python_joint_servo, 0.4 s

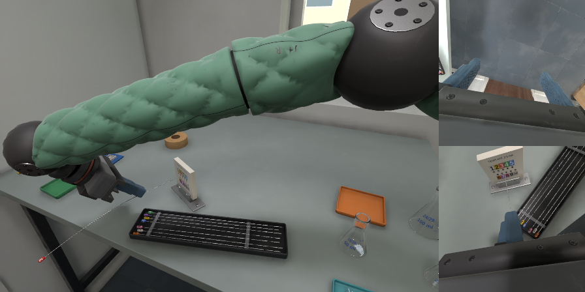R joints 101 24 -128 49 95 -103 -39, 983 -440 81, -35 -54 -77, -84 55 0, 0. L joints 104 24 -86 101 104 -97 78, 714 -44 299, 0 0 -100, 0 100 0, 110. Torso joints 544. Camera 660 -105 435, 31 -81 -50, -94 -34 -3
right.servo_j([1.756, 0.416, -2.233, 0.848, 1.660, -1.802, -0.680])
right.gripper.move(0.000)
left.servo_j([1.819, 0.426, -1.494, 1.763, 1.819, -1.700, 1.362])
left.gripper.move(0.110)
torso.move(0.544)

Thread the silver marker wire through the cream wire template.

right.servo_j([1.768, 0.435, -2.262, 0.876, 1.674, -1.781, -0.677])
left.servo_j([1.819, 0.427, -1.494, 1.763, 1.819, -1.700, 1.362])
